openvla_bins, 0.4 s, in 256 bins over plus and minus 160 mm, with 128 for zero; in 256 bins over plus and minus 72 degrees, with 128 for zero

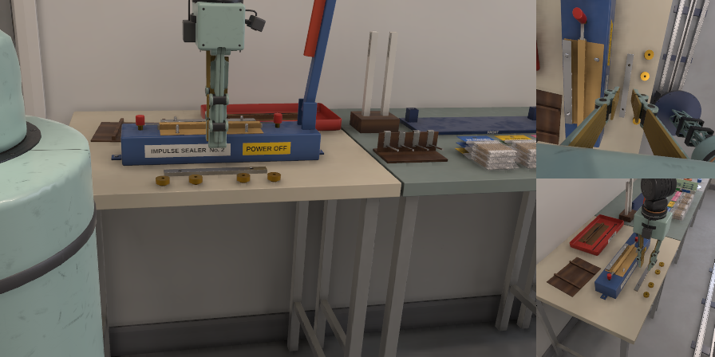R -99 -88 1125, -4 93 36, 20 36 -91, 30. Base. Camera 408, 4 -93 -36

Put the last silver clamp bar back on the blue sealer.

127 157 139 128 128 128 44 128 128 128
